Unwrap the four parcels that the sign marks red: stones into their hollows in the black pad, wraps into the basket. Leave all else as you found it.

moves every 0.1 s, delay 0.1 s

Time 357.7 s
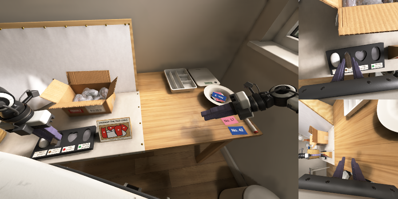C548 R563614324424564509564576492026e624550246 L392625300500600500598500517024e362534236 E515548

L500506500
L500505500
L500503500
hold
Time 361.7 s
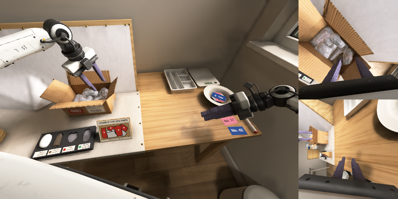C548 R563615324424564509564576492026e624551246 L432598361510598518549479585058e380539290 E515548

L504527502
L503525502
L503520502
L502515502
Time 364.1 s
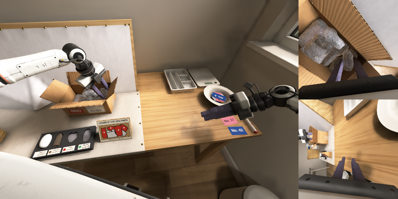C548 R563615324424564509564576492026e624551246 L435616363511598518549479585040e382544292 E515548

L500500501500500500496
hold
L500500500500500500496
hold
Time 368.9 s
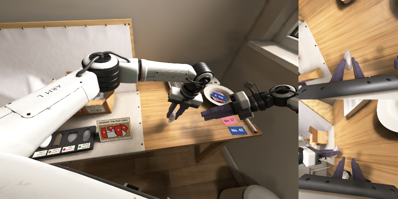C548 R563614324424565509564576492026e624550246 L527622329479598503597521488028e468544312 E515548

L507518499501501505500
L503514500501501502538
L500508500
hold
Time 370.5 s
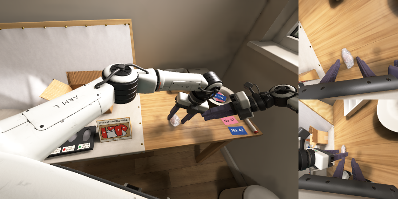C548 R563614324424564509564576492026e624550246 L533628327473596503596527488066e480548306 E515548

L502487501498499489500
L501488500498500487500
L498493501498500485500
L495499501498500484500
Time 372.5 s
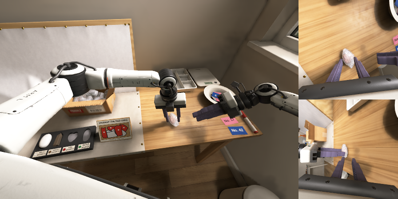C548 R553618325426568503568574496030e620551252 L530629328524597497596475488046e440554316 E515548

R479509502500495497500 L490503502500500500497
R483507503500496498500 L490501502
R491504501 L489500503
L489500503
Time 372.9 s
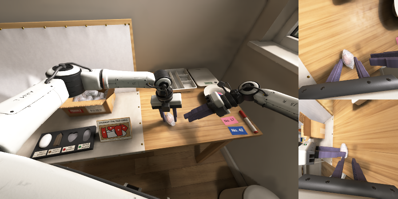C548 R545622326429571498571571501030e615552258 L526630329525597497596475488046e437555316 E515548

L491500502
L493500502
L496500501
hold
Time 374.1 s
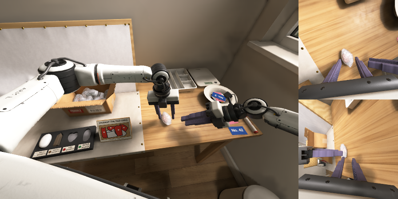C548 R540622322427565522563576483030e623553246 L521624330520598497597480488056e434551316 E515548

R493501491502517505500
R494500492502515504500
R495499494501512504500
R497500497
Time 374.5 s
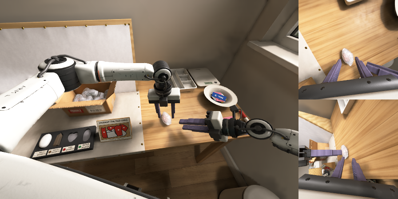C548 R537622318430559541551581471030e627551238 L520623330517598498598482488056e435549317 E515548

R499500500500502501500
hold
hold
R498502502500496500494 L498502501499503496476
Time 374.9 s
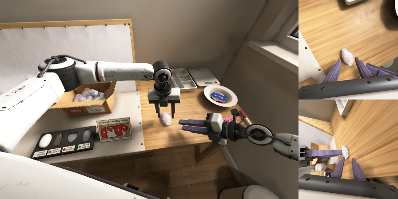C548 R537622317431558544549582469030e628550237 L520623330517598498598482488056e435549317 E515548

R496503505501493501500 L496504503498507491500
R494503507501492502500 L495505504497510488500
R494504507501491502500 L496506503497511487500
R493504508501490502500 L497508502498508490500
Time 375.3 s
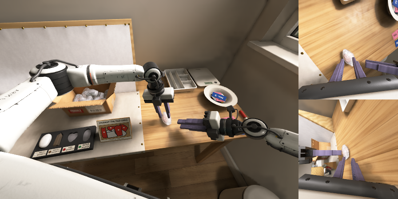C548 R535624320426556537550583475024e626556238 L519625331530595492592469477032e428553316 E515548

R494504508501490501500 L497511501499504495500
R495503507501491501500 L499511501
R496502505501493501500 L498511501
R497502503500497501500 L496508501
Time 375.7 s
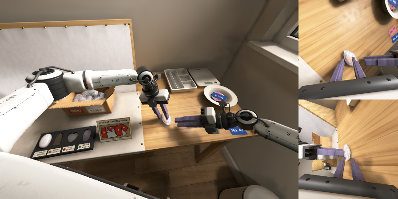C548 R533625323420554526551584483024e622562243 L518629332537592489588462473033e423557314 E515548

L491507502
R501501501500500500500 L490507501
L491507501
hold
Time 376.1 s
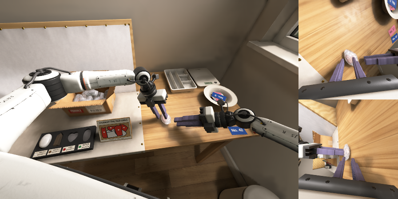C548 R532626323419553525551585484024e621563245 L516629333538592489588460472033e421557313 E515548

hold
hold
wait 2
R500499501
hold
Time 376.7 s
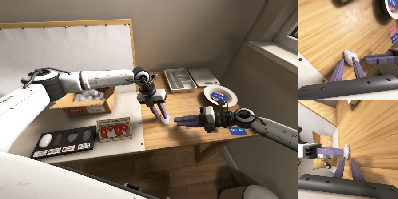C548 R532626323419553525551585484024e621563245 L515629333538592489588460472033e420557313 E515548

hold
hold
R497501501500500500496 L494508501
R494502503 L492509502
R493502503 L491510501
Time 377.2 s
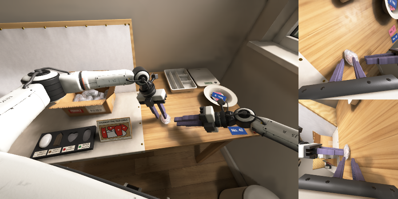C548 R532625324419553525551585484024e620563245 L515629333538592489588460472033e420557313 E515548

R493502503 L492510501
R493502503 L493510501
R493502503
hold
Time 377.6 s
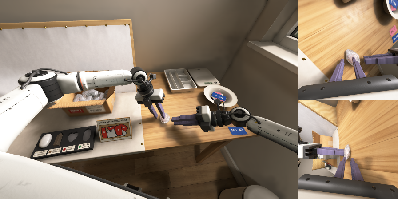C548 R529626325419553525551585484020e619564248 L513629334539592489587460472033e418558312 E515548

hold
hold
R497503502500500500497
R493505503
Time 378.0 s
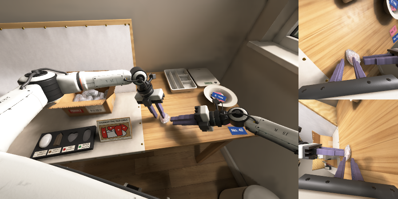C548 R527626325419553525551585484020e619564248 L513629334539592489587460472033e418558312 E515548

R492506502
R493505502
R492505503
R493505503
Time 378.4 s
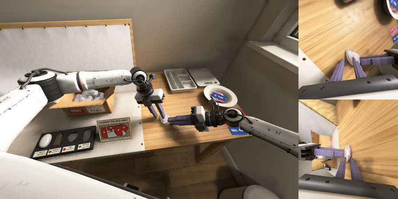C548 R524628326419553525551585485017e617565250 L513629334539592489587460472033e418558312 E515548

R495504502
hold
hold
R498502501499500500483
hold
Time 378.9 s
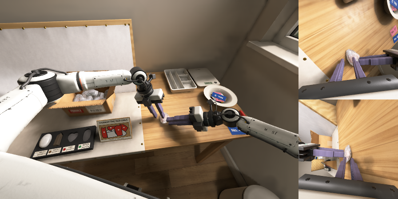C548 R523629327419553525551585484017e616566251 L513629334538592489588460473033e418558313 E515548

hold
hold
hold
R497501501 L498509498
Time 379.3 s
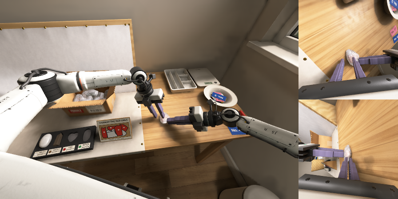C548 R523629327419553525551585484005e616566251 L513629334538592490588460473033e418558312 E515548

R496500501
R495500501
R495500502
hold
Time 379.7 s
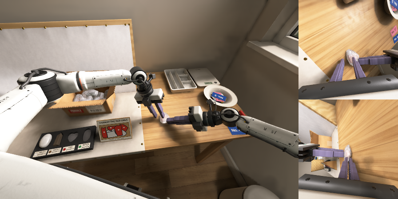C548 R522629327419554525551584484005e616566252 L512629334538592490588461473032e418557313 E515548

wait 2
R496501501
hold
R496500501
hold
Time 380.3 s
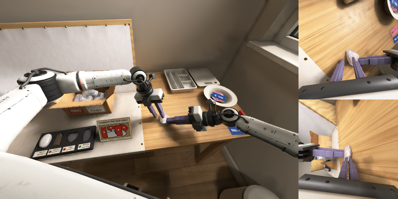C548 R522629327419554525551584484005e615566252 L512629334538592490588461473032e418557313 E515548

hold
R499502500 L498514497
R502503500 L496519498
R504504499 L494523498
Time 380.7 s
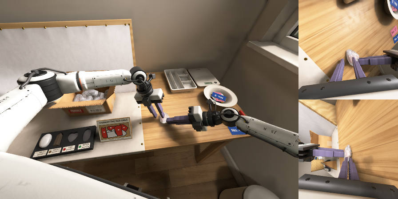C548 R522629327419554525551584484005e616566252 L512629335538592490588460472033e418558312 E515548

R506505498 L492526499
R508506498 L490527499
R509507497 L487527500
R510507496 L486527501
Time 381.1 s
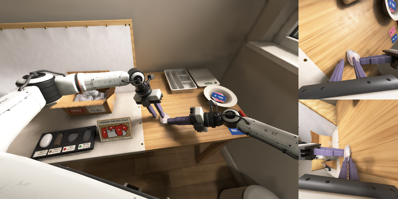C548 R524630327419552525550585485005e616567251 L512630335542590490586457472035e417559312 E515548

R512507495 L484527503499499508507
R513507494 L483527503
R512506495 L485524503
R504502499
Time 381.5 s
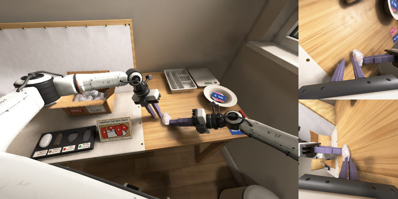C548 R527631325419553525551585484004e617567248 L510631336541591489586458472028e415559312 E515548

hold
L486522502
hold
L486522502
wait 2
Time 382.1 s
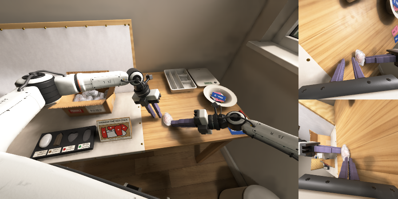C548 R528631324419553525551585484004e617567248 L510632336540591489587459472028e416559312 E515548

L490515501500500505506
L494506501500500505512
L497495500
L502484499501500503519
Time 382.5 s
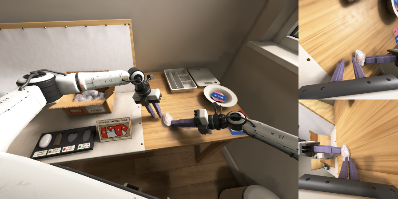C548 R528631324419553524551585484004e618567247 L509631335537592488588461473032e417558312 E515548

L511480497503504505500
L512488495505509509500
L513495496506512511500
L514498496506513513500
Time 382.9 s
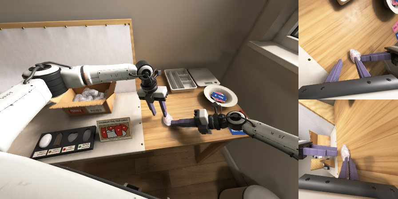C548 R528631324419553525551585484004e618567247 L513625334527596490588471463050e423554314 E515548

L515499496506513513500
L514500496506513512500
L508505498505509509500
L504511499503504505500
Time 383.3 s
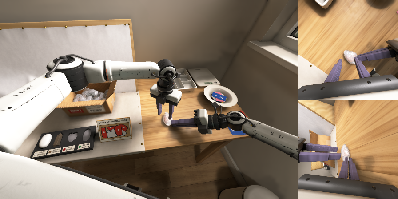C548 R528631324419553525551585484004e618567247 L520625332507600495583491445050e441549317 E515548

L501515500
L500516500
L499515501
R500501500 L497517501
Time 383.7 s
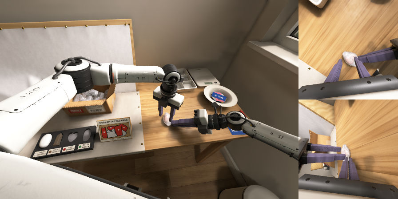C548 R528631324419553525551585484004e618567248 L521629332505600497582494443050e445551317 E515548

R502501499 L494517503500500501500
R505501497 L491516505
R507501496 L489515507
R509501494 L486515508
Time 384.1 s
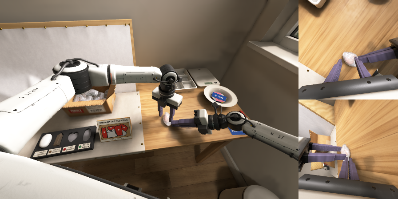C548 R528631324419553525551585484004e618567247 L521629333509600495581490442051e443552317 E515548

R512501493 L485515509
R511501494 L483513510
R510502494 L483512510502498506507
hold
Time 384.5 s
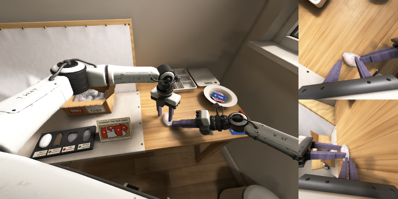C548 R529631323419552526550585485004e619567246 L520630333511599494580488441054e441552317 E515548

L484512510503498507500
hold
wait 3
R510503494 L482512510
R511503493 L479512512
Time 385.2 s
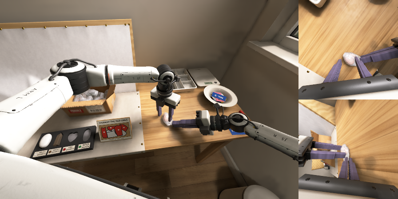C548 R529631323418552526550586485004e619567245 L520630333510599494580488441054e441552317 E515548

R512504493 L478512513
R513504492 L477513513e498497501
Re506492496 L478513513
hold
